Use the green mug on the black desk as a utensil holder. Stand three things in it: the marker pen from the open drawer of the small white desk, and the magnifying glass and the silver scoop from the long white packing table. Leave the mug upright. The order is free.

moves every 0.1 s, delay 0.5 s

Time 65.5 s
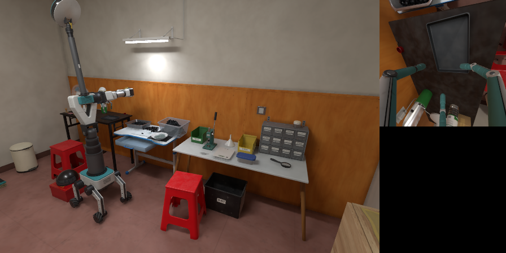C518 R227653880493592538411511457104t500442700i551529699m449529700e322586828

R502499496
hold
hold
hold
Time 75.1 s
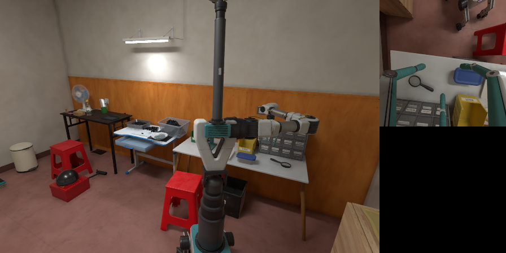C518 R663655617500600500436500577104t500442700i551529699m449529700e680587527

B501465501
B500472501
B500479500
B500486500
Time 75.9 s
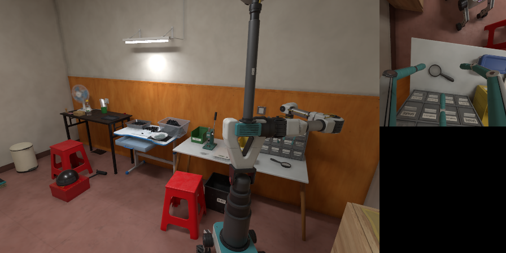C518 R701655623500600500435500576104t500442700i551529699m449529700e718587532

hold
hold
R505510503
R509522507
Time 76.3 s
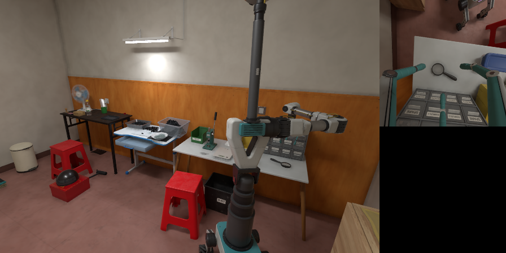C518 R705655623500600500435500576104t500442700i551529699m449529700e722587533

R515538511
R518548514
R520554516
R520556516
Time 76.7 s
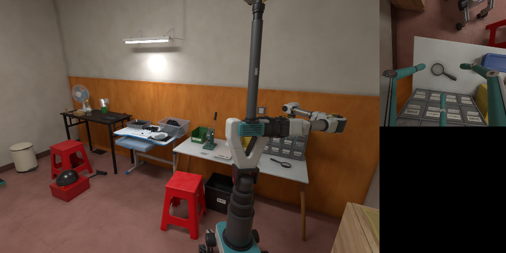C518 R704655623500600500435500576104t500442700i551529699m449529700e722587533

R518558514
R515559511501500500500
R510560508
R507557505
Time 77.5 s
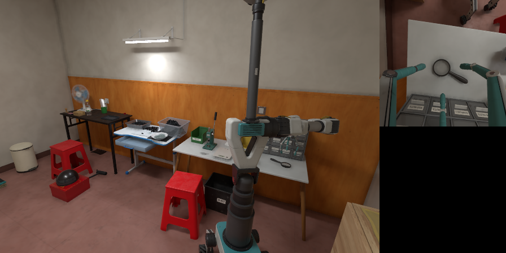C518 R715686632500600499435500576104t500442700i551529699m449529700e720593542

hold
hold
hold
hold
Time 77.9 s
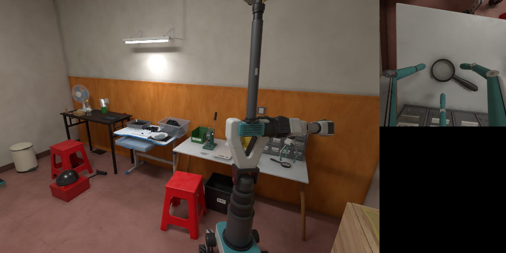C518 R718704634500600499435500576104t500442700i551529699m449529700e717599546

R499508499e497502507
R499517500
R499523500
R499521500
R499514499
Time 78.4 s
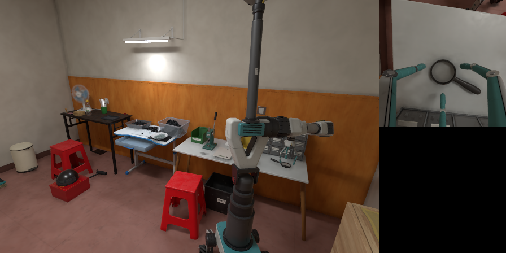C518 R718706634500600500435500576104t500442700i551529699m449529700e717599547

hold
hold
Rt500502500i498498500m502499500
Rt500508500i493496500m507496500
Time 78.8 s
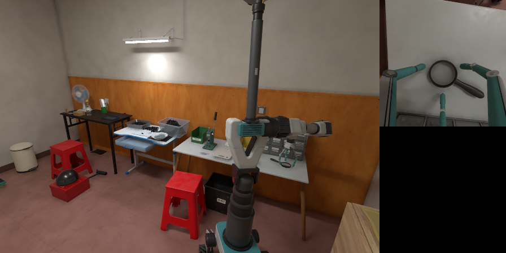C518 R718712634500600500435500576104t500442700i551529699m449529700e716600549

Rt500511500i490494500m510494500
Rt500511500i489494500m510494500
Rt500504500i497498500m503498500
Rt500510498i487493498m512493498
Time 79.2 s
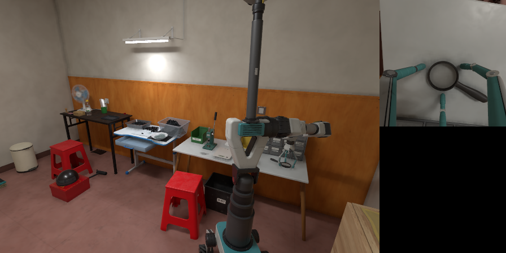C518 R718715634500600500435500576104t500442700i551529699m449529700e716602550

Rt500524495i470482493m529483493
Rt500537491i454473486m545474486
R499497499i454472485m545474486
R499489499i454471485
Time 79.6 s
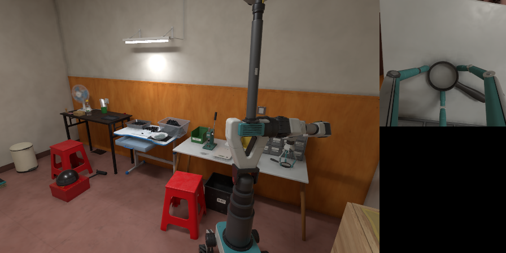C518 R718715634500600500435500576081t500453700i541524700m459523700e716602550

R499480499m545475486
R500468499
R499461499
R499459499
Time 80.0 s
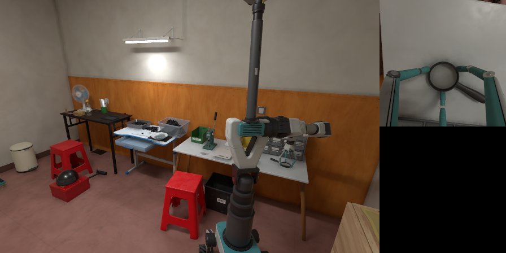C518 R718715634500600500435500576077t500456699i540524699m461522699e716602550

R499461499
R499467498
R499473499
R499483499
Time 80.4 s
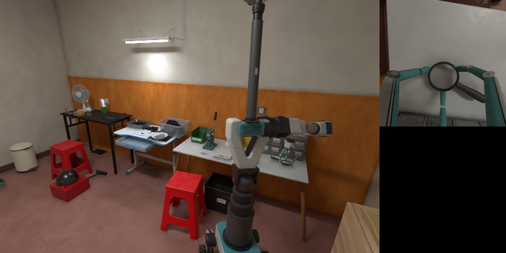C518 R718709634500600500435500576076t500457698i540524699m462522699e717600548

hold
hold
Rt500533492m545476485
hold
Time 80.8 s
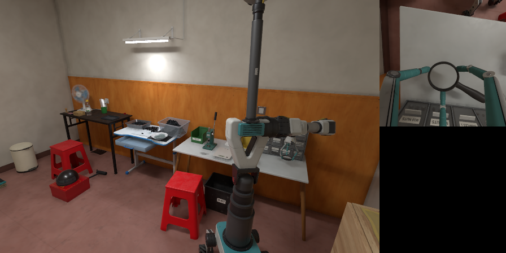C518 R718697634500600500435500576076t500457698i540524699m462522699e718596545

hold
hold
hold
hold
R498498499
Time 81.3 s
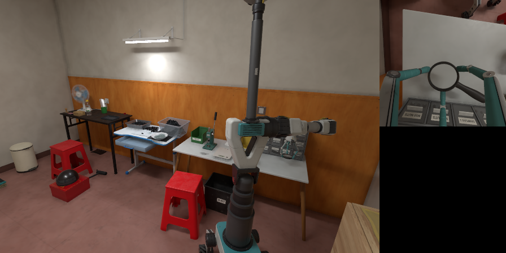C518 R718694634500600500435500576076t500457698i540524699m462523699e719595544

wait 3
R499490499504497494500
R499482499508493488500
R498471499513489481500
R498464499517486476500
R498459500521485473500
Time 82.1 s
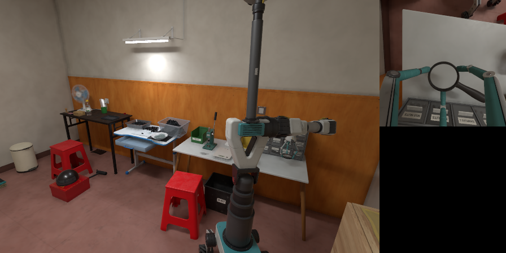C518 R717694634500600500435500576076t500457698i540524699m462523699e719595544

R498456500523485472500
R498453500525485473500
R499452501526485473500
R500451502526485474500
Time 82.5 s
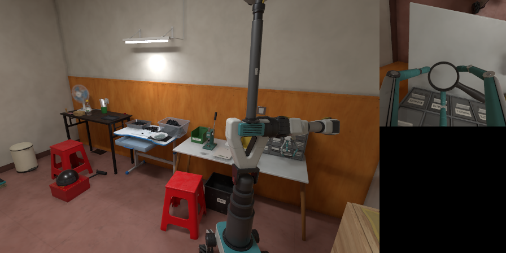C518 R718688635514598510429503571076t500457698i540524699m462523699e720593540

R501450502526484474500e502487470
R502449503526483474500e502488469
R503449503525482474500t500532493i454472485m545476485
R504449503524480473500
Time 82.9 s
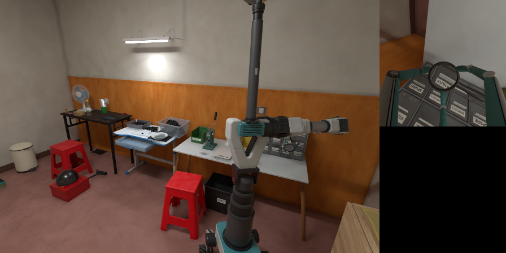C518 R720673637541583539420511559076t500457698i540524699m462523699e723588528

R505450503522478472500
R506451503520476470500
R506451504518475469500
R507451505515474467500
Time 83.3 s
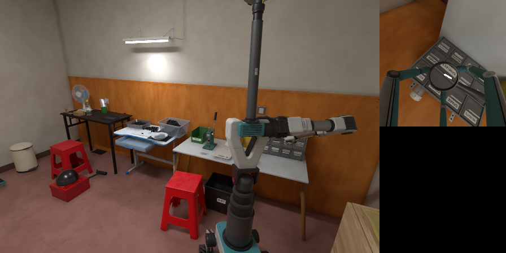C518 R722654640552552568415521549076t500457698i540524699m462523699e724583517

R507451505513474465500
R508450505510474463500
R509450505507474461500
R510448506504475459500
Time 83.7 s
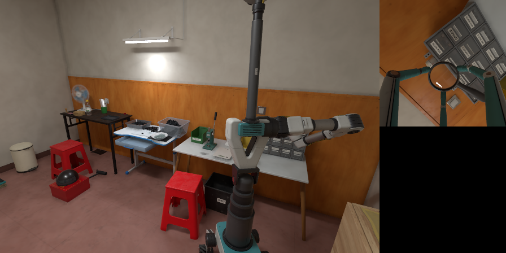C518 R724635643543516589415539534076t500457698i541524699m463524699e724578508

R511446506502477457500
R511444507500479456500
R509443507499482457500
R506450506498486463500i453473485
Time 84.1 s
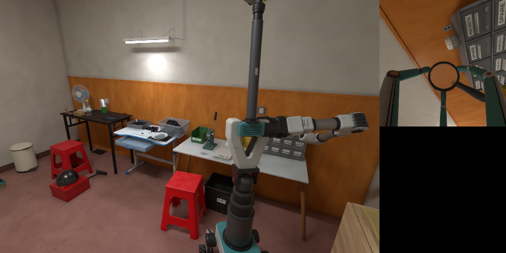C518 R725617646515490598429568518076t500457698i541524699m463524699e722575501

R503460505498490471500
R500475503498494483500
hold
hold
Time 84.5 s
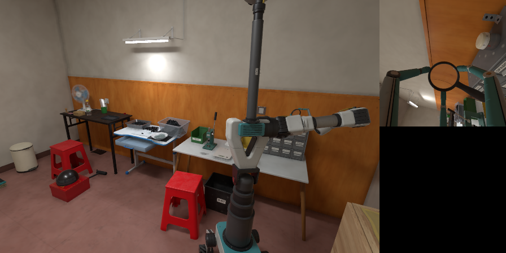C518 R727599648482488598468594505076t500457698i541524699m463524699e721567499

R499498498
hold
hold
R499498499501500499500
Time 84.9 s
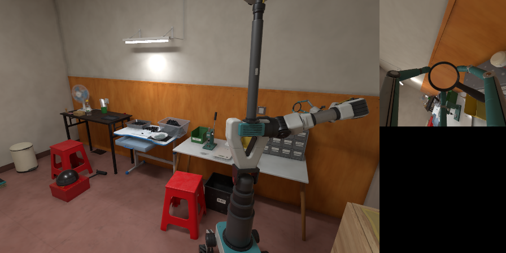C518 R728587650469499595498600500076t500457698i540524699m463524699e718555502

hold
B500503499
R498498498500500500500 B500507499
R497497498 B501512498
B501517497
B501522495
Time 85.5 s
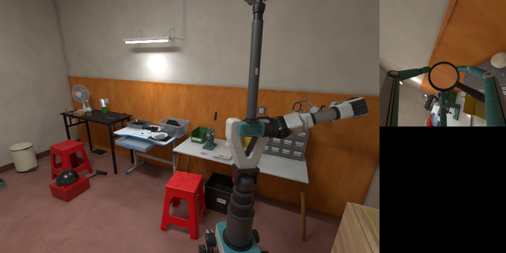C518 R728587650468499595499600500076t500457698i540524699m463524699e718554502

B501527495
B502531494
B502535493
B502540492
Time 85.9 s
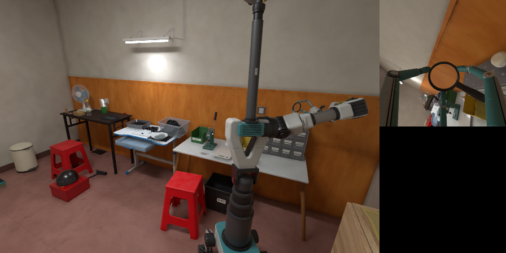C518 R726588649469499595499600501076t500457698i540524699m463524699e715554502

Rt501531494i453474485 B502544491
B503548490
B503552490
B503555489
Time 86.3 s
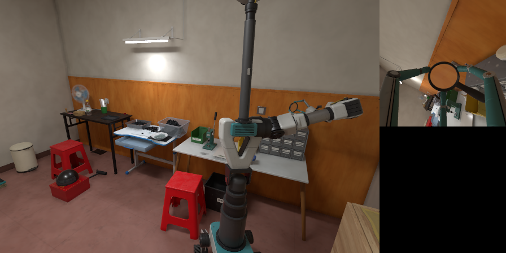C518 R717587647470499595500600500076t500457698i540524699m463524699e704554499

B503558488
B504562488
B504565487
B504567487
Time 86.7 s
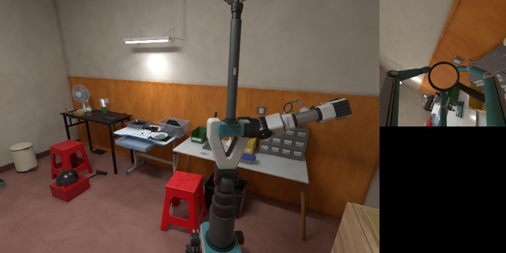C518 R703587642473499596500600501076t500457698i540525699m462523699e686554495

B504569486
B504572486
B504574485
Rt501531494i453473484m544476486 B505575485
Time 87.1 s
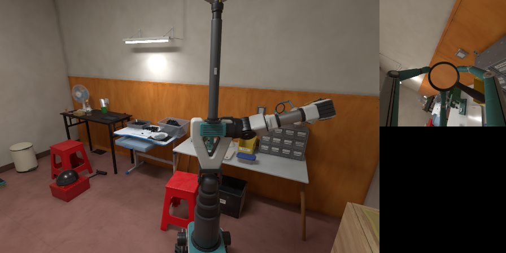C518 R683587637476499597500600501076t500457698i540525699m462523699e662554490

B505575485
B505576485
B504577485
B505577485
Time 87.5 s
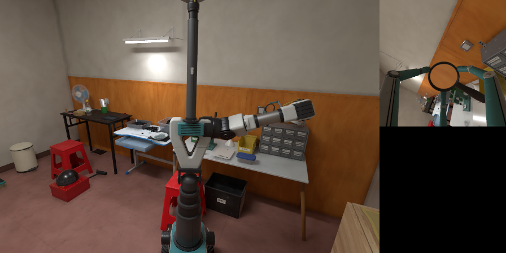C518 R660587631480499598500600501076t500457698i540525699m462523699e632554486

R498498499 B505577485
B505577484
B504576484
B504574485
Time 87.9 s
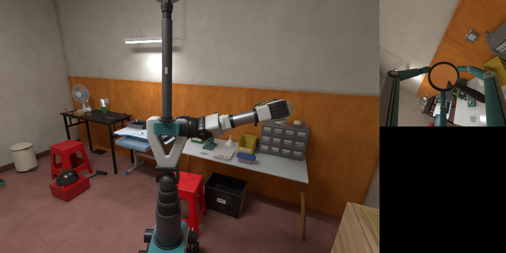C518 R633587627484499599500600501076t500457698i540525699m462523699e600554483

Rt501531494i453472484m544478486 B504573486
B505571486
B505569486
B504567487
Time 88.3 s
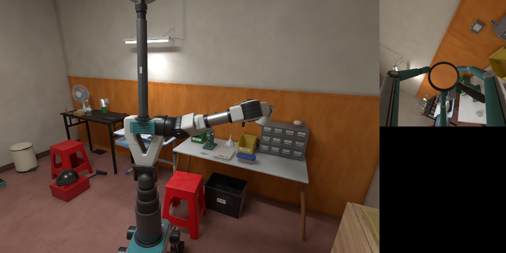C518 R607587623489499599500600500076t500457698i540525699m462523699e566554481

B503565487
B503561488
B504558488
B503555489
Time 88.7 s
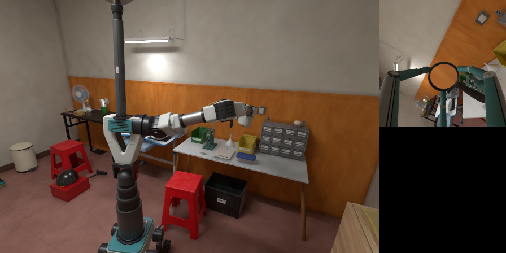C518 R581587621493499600500600501076t500457698i540525699m462524699e535554480

B503551490
B503547491
B503543491
B502539492
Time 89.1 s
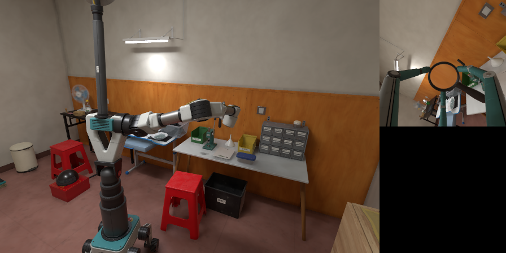C518 R558587619497499600500600501076t500457698i540525699m462524699e507554481

B501535493
B501530494
Rt501530495i453473484 B501526495
B502521496
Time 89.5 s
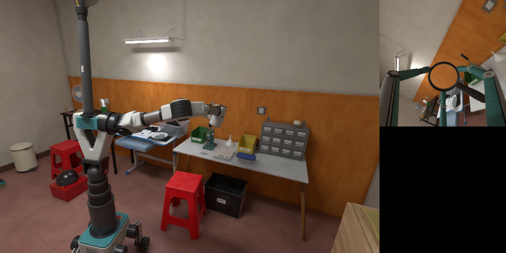C518 R540587619500499600500600501076t500457698i540525699m462524699e485554482

B501516497
Rt501531494 B501511498
B500506499
B501502500
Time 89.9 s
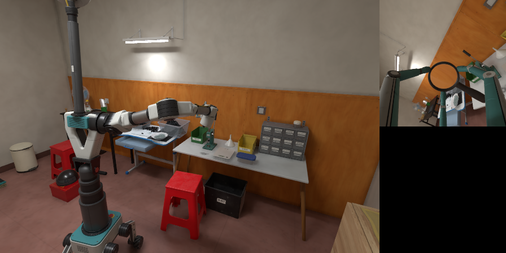C518 R527587619502499600500600501076t500457698i540525699m462524699e469555483

B504499504
B511499510
B517499516
B523499521
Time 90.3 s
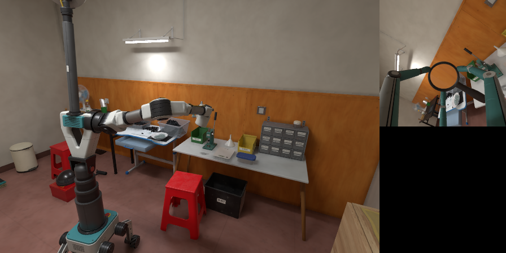C518 R521587619503499600500600501077t500457699i540524699m462524699e462555484

B529498527
B535498532
Rt501530494m543478487 B540498537
B545498541
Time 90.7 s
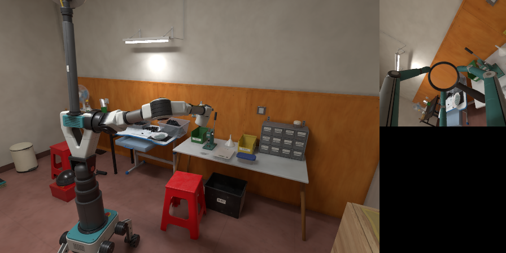C518 R521587623502499600500600501077t500457699i540524699m462524699e463555488

B550498546
B555498550
B559498554
B562498558
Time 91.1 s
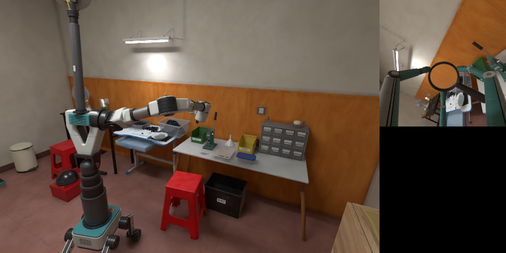C518 R517587645495499600500600501077t500457699i540524699m462524699e468554509

B566499561
B569499563
B571499566
B573498568
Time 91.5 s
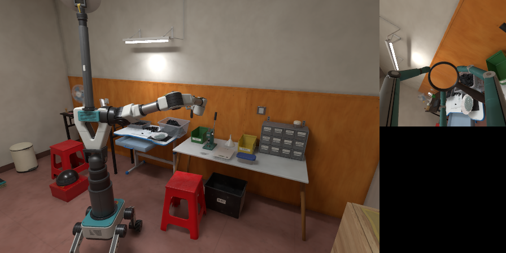C518 R503587693481499598500600501077t500457699i540524699m462524699e474554548

B574498569
B575498569
B576499570
B576499570
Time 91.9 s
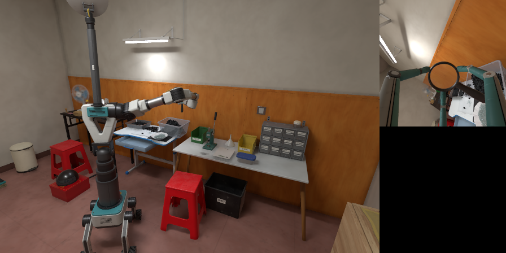C518 R478587748464499593499600500077t500457699i540524699m462524699e474554600

B575499570
B574499569
B573499567
B571499565
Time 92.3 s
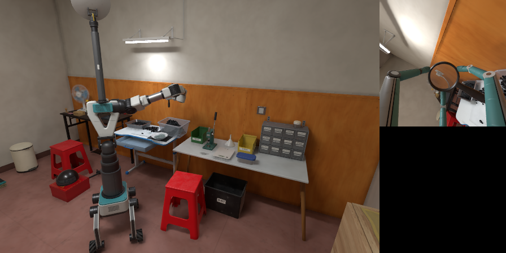C518 R437587804446499584499600500077t500457699i540524699m462524699e463554658

B568498563
B565498561
B562498558
B558499554
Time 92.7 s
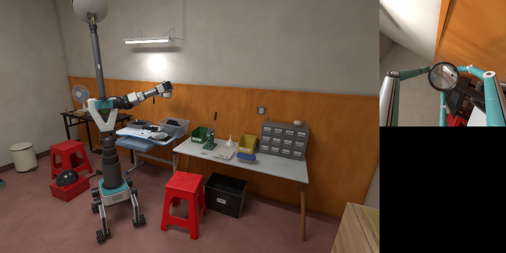C518 R391587846432499573499600500077t500457699i540524699m462524699e440554714

B554498550
B549498545
B544498541
B539499536
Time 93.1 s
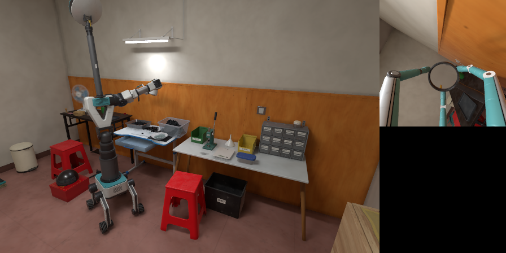C518 R329587884418499557499600500077t500457699i540524699m462524699e410554760

B534498531
B528498526
B522498521
B516499515
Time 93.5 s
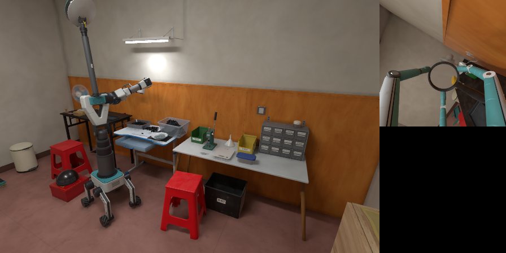C518 R281587903410500544499600500077t500457699i540524699m462524699e379554792

B510500510
hold
hold
hold
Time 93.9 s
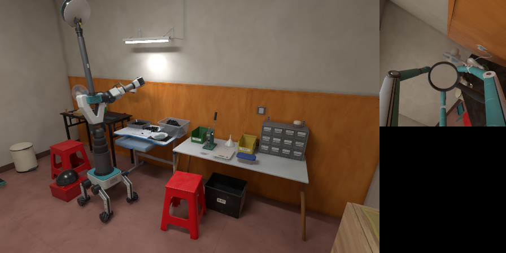C518 R249587911406500535500600500077t500457699i540524699m462524699e358554810

Rt501530494i453473483m543479487
hold
hold
hold
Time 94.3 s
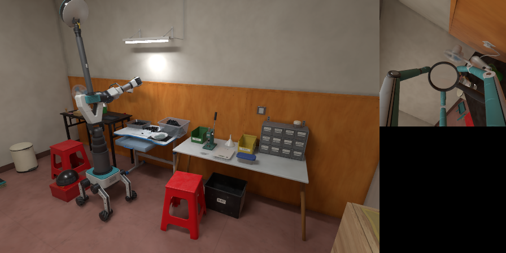C518 R238587913405500532499600500077t500457699i540524699m462524699e350554815

R491504503501503501500
R481512509501506502500
R469521516502510503500
R462526522503512504500
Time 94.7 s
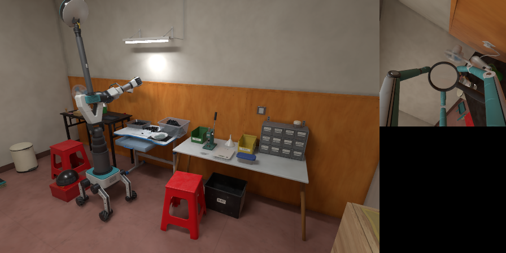C518 R239587912405499532499600500077t500457699i540524699m462524699e350554815

R457528524503514505500
R454530525503515505500
R452531525503515504500
R451530524503515504500
R451529525503515504500
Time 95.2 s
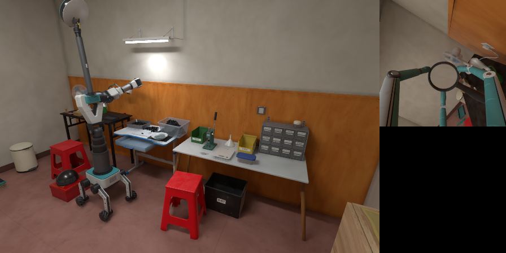C518 R234591916407497537498600501077t500457699i540524699m462524699e349559819

R452528526502516504500
R453526527501517504500
R456523525499517504500
R463519521499515503500
